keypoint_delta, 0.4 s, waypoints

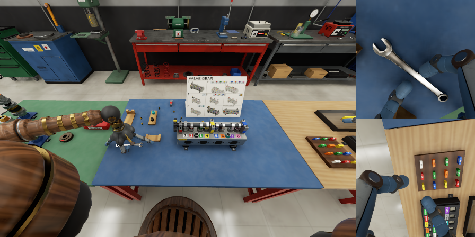R 863 433 241, 0 100 0, 79 0 61, 39, tips 0 -29 179, 145 0 158, 0 29 178, -140 0 163. L -311 680 382, 0 100 0, 3 0 -100, 24, tips 0 22 163, 146 0 158, 0 -21 163, -141 0 162. Base. Head 10 48. Camera 690, 0 75 67, 100 0 0

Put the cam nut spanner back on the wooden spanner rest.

R500500500504500503496500497t500500500i500500500m500500500r494500494 L499510501501500495500500504t500500500i500500500m500500500r497500497 B500500500
